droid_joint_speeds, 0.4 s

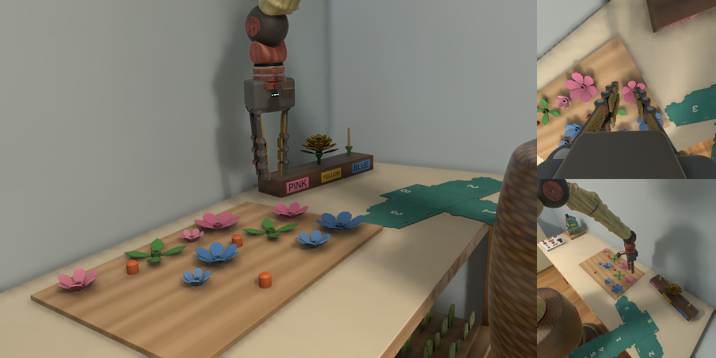R joints 0 29 30 82 -2 38 23, 662 -1 114, 4 -2 -100, -35 -94 1, 30. Torso joints 256. Base. Camera -35 701 350, 69 -68 -26, -71 -70 -5

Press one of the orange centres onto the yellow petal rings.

[-0.35, -0.04, 0.09, 0.12, 0.02, -0.13, 0.34, 0.77, 0.000, 0.000, 0.000, 0.000]
